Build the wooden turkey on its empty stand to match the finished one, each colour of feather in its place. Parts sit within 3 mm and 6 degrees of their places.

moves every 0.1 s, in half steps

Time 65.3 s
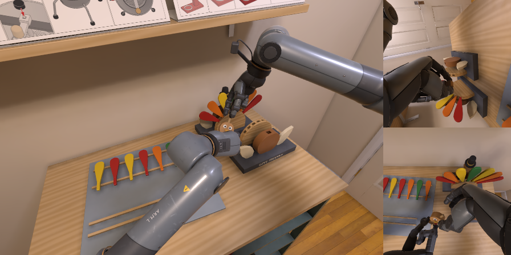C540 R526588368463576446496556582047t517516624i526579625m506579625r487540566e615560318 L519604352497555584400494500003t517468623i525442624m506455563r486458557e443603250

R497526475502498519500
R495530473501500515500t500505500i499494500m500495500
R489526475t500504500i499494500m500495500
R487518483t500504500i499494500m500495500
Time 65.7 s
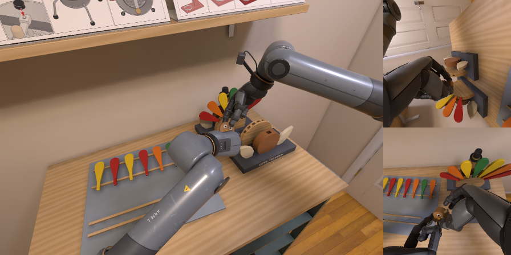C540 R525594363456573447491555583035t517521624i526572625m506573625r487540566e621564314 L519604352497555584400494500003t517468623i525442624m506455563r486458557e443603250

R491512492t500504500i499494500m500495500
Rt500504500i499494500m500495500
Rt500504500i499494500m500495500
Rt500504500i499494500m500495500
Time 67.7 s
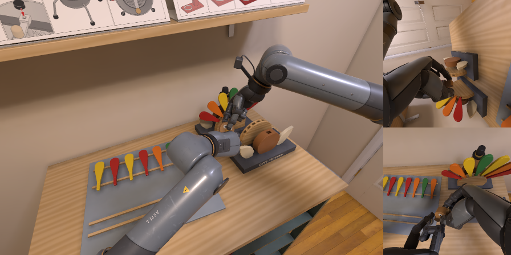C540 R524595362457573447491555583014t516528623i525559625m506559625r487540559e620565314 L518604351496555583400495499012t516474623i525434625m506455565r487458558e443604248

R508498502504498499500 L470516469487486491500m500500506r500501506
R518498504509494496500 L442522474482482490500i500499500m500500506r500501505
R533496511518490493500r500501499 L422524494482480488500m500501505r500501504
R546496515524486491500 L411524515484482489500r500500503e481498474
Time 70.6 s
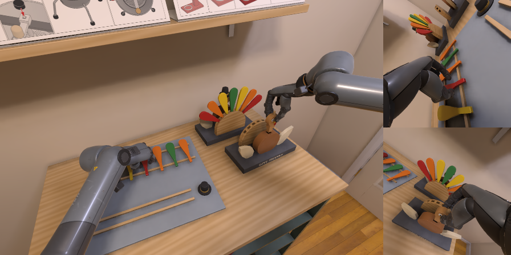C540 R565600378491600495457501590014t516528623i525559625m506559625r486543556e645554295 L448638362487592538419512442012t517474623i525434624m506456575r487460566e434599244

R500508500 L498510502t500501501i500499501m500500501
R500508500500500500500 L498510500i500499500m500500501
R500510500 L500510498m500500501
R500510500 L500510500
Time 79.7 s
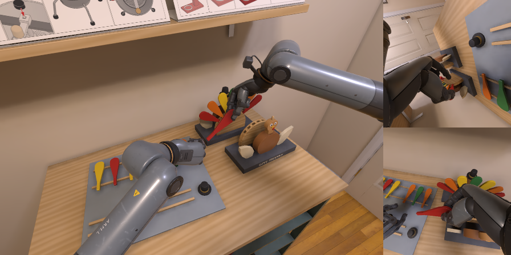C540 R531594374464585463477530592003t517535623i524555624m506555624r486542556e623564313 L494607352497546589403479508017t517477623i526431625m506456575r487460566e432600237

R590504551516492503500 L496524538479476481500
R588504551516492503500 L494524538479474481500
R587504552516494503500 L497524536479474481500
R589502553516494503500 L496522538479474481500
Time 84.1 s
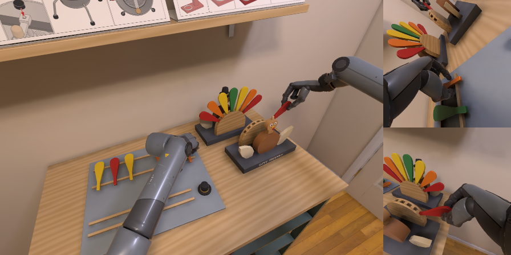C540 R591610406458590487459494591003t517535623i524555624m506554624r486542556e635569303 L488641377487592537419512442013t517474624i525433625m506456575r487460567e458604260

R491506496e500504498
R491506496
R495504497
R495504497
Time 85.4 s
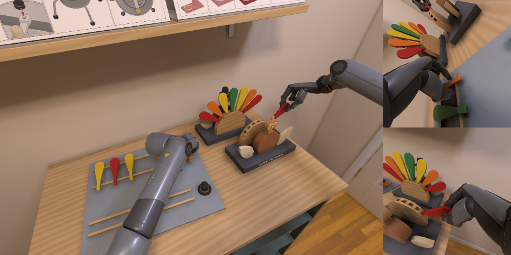C540 R589611405458590487459494591003t517535623i524555624m506554624r486542556e636570302 L488641377487592538419512442013t517474624i525433625m506456575r487460567e458604260

hold
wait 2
R500500500t502507498i500496499m500497499 L502500500t500494500i500505500
Rt500501500i500499500m500499500
Rt500499500i500501500m500501500 L502500500t500494500i500505500
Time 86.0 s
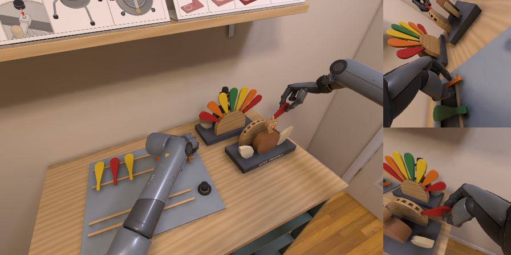C540 R589611405458590487459495591004t517534623i524555625m506555624r486542556e635570302 L488641377487592537420512442008t517471624i525436625m506456575r487460567e459604260

Rt500498500i500501500m500502500 Lt500495500i500505500
Rt500498500i500502500m500503500 Lt500495500i500505500
Rt500498500i500503500m500503500 Lt500495500i500505500
Rt500493500i501510500m500510500r500499503 Lt500497499i500504499r500500499
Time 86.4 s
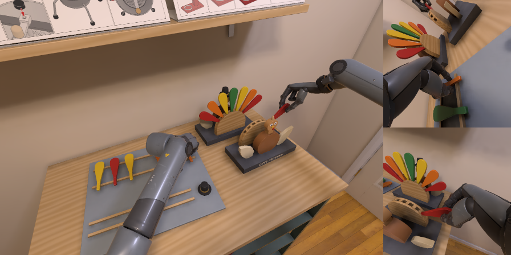C540 R589611405458590487459495591009t517532623i524557625m506558625r486542556e635570302 L489641377487592538420512442002t517467624i525440626m506456575r487460567e459604260

Rt500487500i501515500m500515500r500499505 L500500500t501490496i499510496m500500498r500500497
Rt500489500i501514500m500514500r500500506 Lt502484494i499515493m500500497
Rt500494500r500499506 Lt503483494i499516493r500500497
Rr500499505 Lt503483494m500500497r500500497
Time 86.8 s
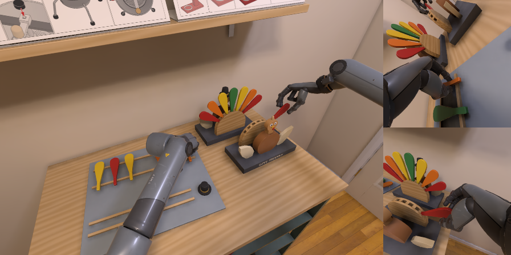C540 R589611405458590487459495591036t517520623i526572625m506573624r487542563e635570302 L489641377487592537420512442000t515465623i525442624m506456572r487460564e459604260

Rr500499504 Lm500500497r500500497
Lm500500497r500500497
Lt505484495i499516494m500500497r500500497
R506490501 L500488500502502500500
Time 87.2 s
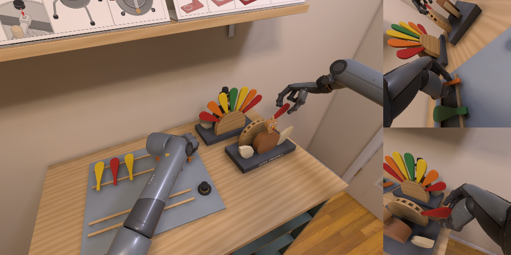C540 R589611405458590487459495591037t517520623i526573625m506574624r487541566e635570302 L489641377487592538419512442000t514465623i525442624m506456569r487460560e459604260

R517474508 L500470500507504504500t506484495m500500497r500499497
R524450511 L501450494513508507500
R520424510 L503436486518512510500m500500497
R500412500498500500500 L504436478524514513500m500500497r500499499
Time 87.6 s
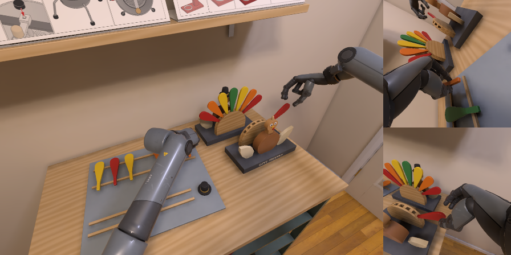C540 R593601408458590487459494591037t517520623i526573625m506574624r487541566e635566304 L489631376485587547416513448000t515465623i525442625m506456566r487459558e455604258

R475416485494502499500 L510452473528514514500
R446440473491506496500 L512466470528516514500
R424470464487508495500 L513472468525516515500
R412490460484508497500e504484499 L515476466525516515500
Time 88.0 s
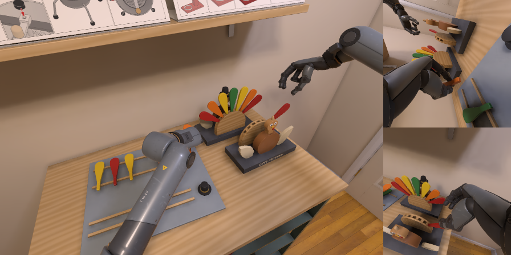C540 R583588402459590482463502593037t517520623i526573625m506574624r487541566e636561304 L491622370482574565409513461000t515465623i525442625m506456563r487458557e450608250

R411496457484508497500e500490502 L515476466526516513500
R411496457484508497500e493498507 L513476466526516513500
R409496457484506497500e485498513 L515478466528516514500
R413494458484508497500 L515478466528516514500
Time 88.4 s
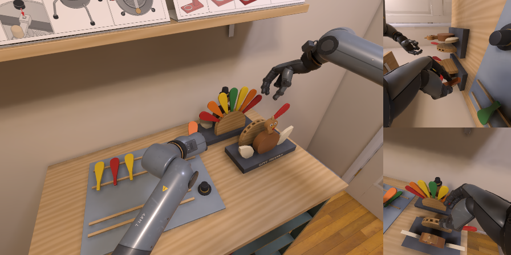C540 R563587393461588474468513594037t517520623i526573625m506574624r487541566e635559305 L495616363484557580404509474000t515465623i525442625m506456563r487458557e446611241

R413494458482508496500 L515478468526516513500
R411496457482508496500 L515478468525516515500
R412496460484508497500 L513478468526516513500
R413496458484508497500 L513478468526514513500
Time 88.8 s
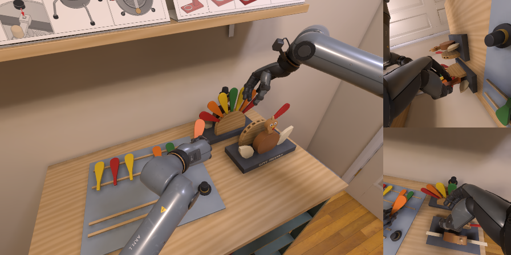C540 R544586383461585466475526593037t517520623i526573625m506574624r487541566e628560310 L498610356489539592401503487000t515465623i525442625m506456563r487458557e442610233

R411494457484508497500 L513478468528516514500t506484495m500499500r500499499
R411496457485508495500 L512480472524514513500
R411496457485506495500 L509484477520512510500
R418496463486506497500 L506488483515510507500
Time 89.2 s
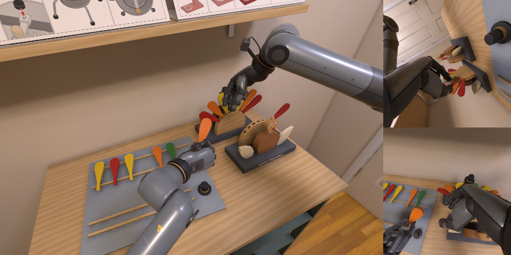C540 R524585374462582458481538591037t517520623i526573625m506574624r487541566e617561317 L501605350496520598400495497000t516465623i525441625m506455563r486457556e437608228

R433496470488506498500e455496519 L502492488511506506500
R452498476490504498500e467494514 L506494493507504504500
R467498483494504499500e476496509 L505496495
R480498490496502499500 L502498498502502502500
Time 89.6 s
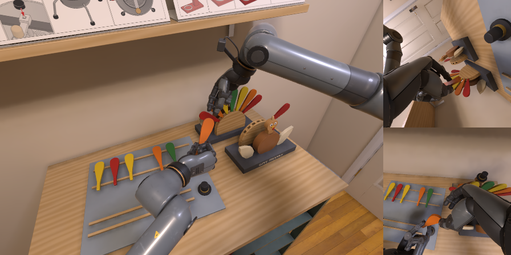C540 R512584368462580453485545588037t517520623i526573625m506574624r487541566e609560320 L502604348499515599400492500000t517465623i525441625m506455563r486457556e435607226

R489498494
L500500500500500500500
R498500498
hold
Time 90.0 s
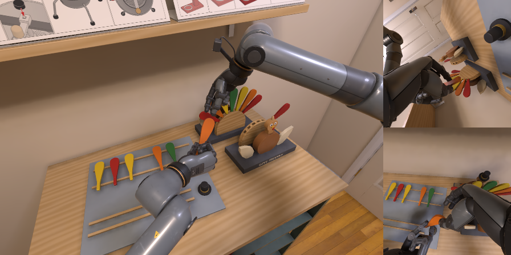C540 R511584367462579453486545588037t517520623i526573625m506574624r487541566e608560320 L502604348500514599400491501000t517465623i525441625m506455563r486457556e435607226

R498500500 L498498500
hold
hold
R500514488502498509500t500505500i500495500m500495500
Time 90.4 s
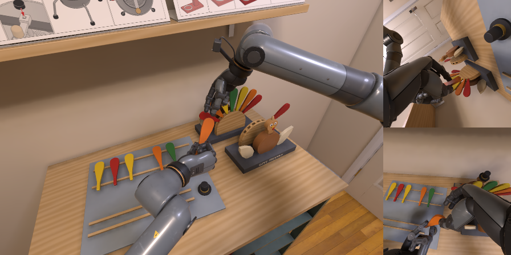C540 R511584367462579453486545588037t517520623i526573625m506574624r487541566e608560320 L502603348500514599400491501000t517465623i525441625m506455563r486457556e434607226

R499528475503494515500
R493534472502496511500t500505500i500495500m500495500 L502500498
R488530477t500504500i500495500m500495500
R487522485t500504500i500495500m500495500
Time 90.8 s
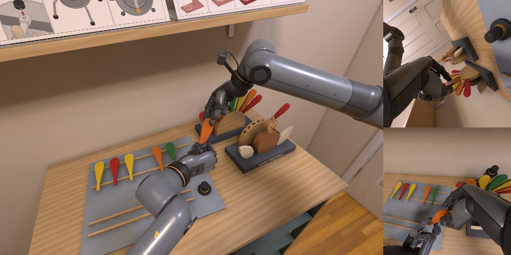C540 R509590362457577453480543588026t517526623i525568625m506568625r487541566e612565318 L502603348500514599400491501000t517465623i525441625m506455563r486457556e434607226

R489512492t500504500i500495500m500495500
R495506495t500504500i500495500m500495500
Rt500504500i500495500m500495500
Rt500504500i499495500m500495500
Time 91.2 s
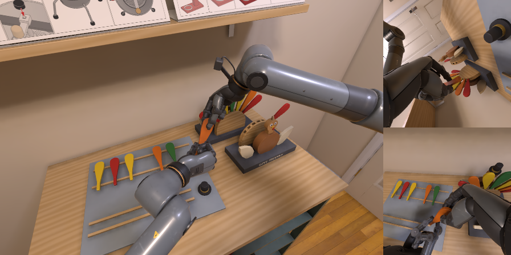C540 R508592361457577453480543588015t517530624i525561625m506561625r487541566e612566318 L502604348500514599400491501000t517465623i525441625m506455563r486457556e434607226

Rt500504500i499494500m500495500
R502500500t500504500i499494500m500495500 L500500500
R500500500t500504500i499494500m500495500
Rt500499500i500497500m500495500
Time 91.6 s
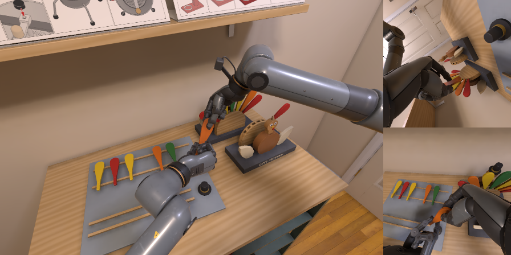C540 R508592361457577453480543588006t517534624i524556625m506556625r487541566e612566318 L502604348500514599400491501000t517465623i525441625m506455563r486457556e434607226

Rt500503499i500497499m500499499
R502500500t501509497i500496498m500498498r500500498
Rt502515495i500494497m500497497r500500497
R500498500t502515495m500495497 Lt504488496i499513495
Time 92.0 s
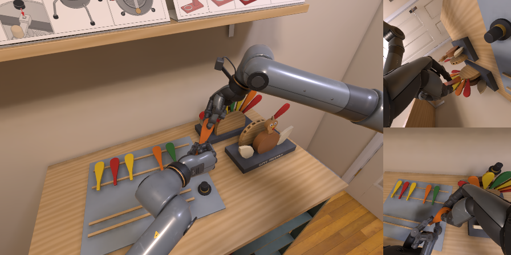C540 R508592361457577453480543588004t517534623i524555625m506555624r487541565e612566318 L502604348500514599400491501000t517465623i525441625m506455563r486457556e434607226

Ri499493497r500500497 Lt501496499i499505499
Rt501513496r500500497 L500498500t500501500i500499500
Lt500501500i500499500
R500498500r500500497 Lt500502500i500498500
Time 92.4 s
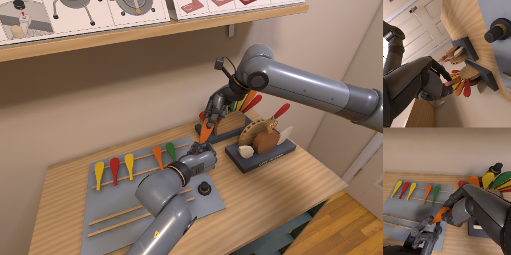C540 R508592361457577453480543588003t517535623i524555625m506555624r487541561e612566318 L502603348500514599400491501003t516467624i525440625m506455563r486457556e434607226

Lt500502500i500498500
L500502498t501506500i501495500m500500502r500501502
Rm500495498r500501497 L498508491496498497500t501509500i501492500m500501505r500501505
R502500500502500500500 L493514482491494494500m500502507r500501505
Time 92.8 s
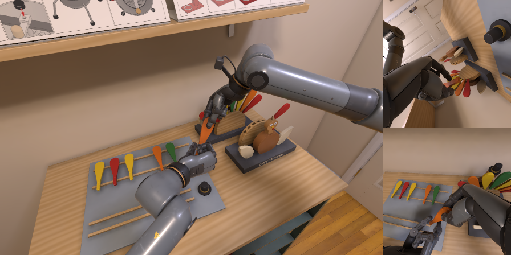C540 R508592361457577453480543588003t517535623i524555625m506555624r487541559e612566318 L502604348499515599400492500010t517472624i525435625m506455565r487458558e435607225

R513498507504498501500 L483522474484490491500m500501508r500501505
R529496518505498503500 L469528473476486487500m500500506r500501505e512518464
R554494536509498506500r500501499 L447526487474484487500r500501505
R579492551513496507500 L431520506474484487500m500500502
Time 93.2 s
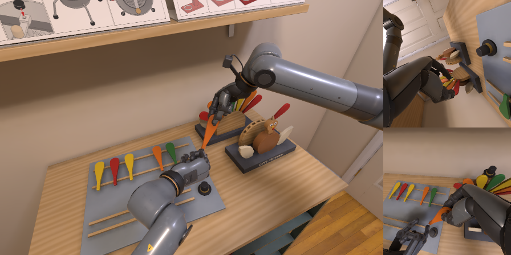C540 R514591365456578456478538590003t517535623i524555625m506555624r487542557e617566316 L494610343492531595400500491017t517476624i526431625m506456574r487459565e436610219

R588490559516494509500e555490472 L421518518472484486500
R590492561516494509500e551490472 L414518521472484486500m500500501
R586490558516496509500e544492472 L414516521475484485500
R586490556516496509500 L412516521475484485500
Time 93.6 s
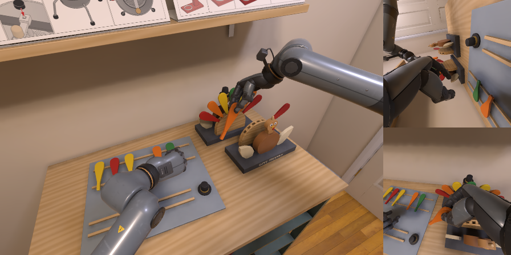C540 R533589378452580464472525593003t517535623i524555625m506555624r486543556e628564310 L476615347486551585403508479017t517477624i526431625m506456575r487459566e429602220

R586490556515496507500 L410516520474484487500
R587492554515494507500 L412516521474484487500e480470518
R592492551516494509500 L414516523472484486500e487476524
R596492548516496509500 L414518523472484486500e488474528
